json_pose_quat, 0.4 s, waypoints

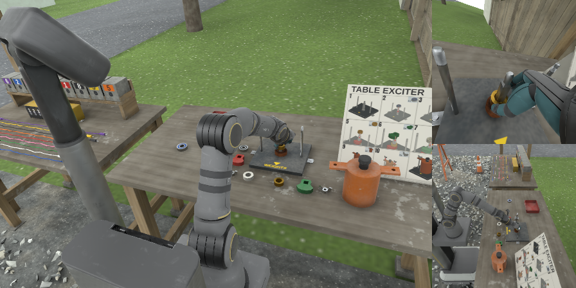R 603 -26 879, 28 37 -89, 80 -59 0, 17, tips 13 18 104, 14 58 105, 5 37 56. Base. Camera -332 -270 1532, 73 41 -54, 41 -90 -13
{"arm": {"position": [0.603, -0.026, 0.879], "rotation": [0.104, -0.867, -0.438, -0.212], "gripper": 0.017, "thumb": [0.013, 0.018, 0.104], "index": [0.014, 0.058, 0.105], "middle": [0.005, 0.037, 0.056]}, "base": [0.000, 0.000, 0.000]}

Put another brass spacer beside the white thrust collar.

{"arm": {"position": [0.603, -0.026, 0.945], "gripper": 0.002, "thumb": [0.015, 0.037, 0.099], "index": [0.016, 0.040, 0.099], "middle": [0.005, 0.037, 0.053]}}
